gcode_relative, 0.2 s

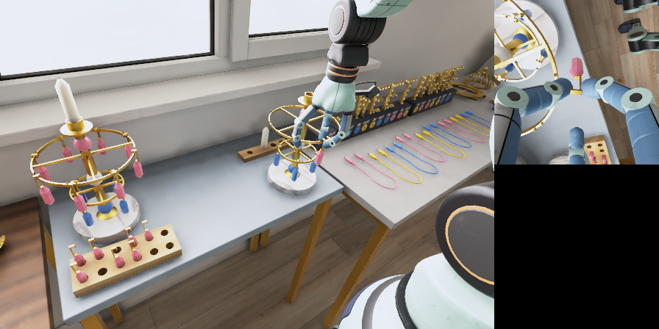R 335 -104 227, 1 0 -100, -65 76 -1, 42, tips 0 -14 146, 11 7 146, -51 30 147. Base. Camera -16 363 574, 63 -46 -62, -54 -84 7

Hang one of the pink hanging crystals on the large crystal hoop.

G91 G1 X-0.3 Y-0.3 Z-0.3 A0.0 B0.0 C0.0 S38.5
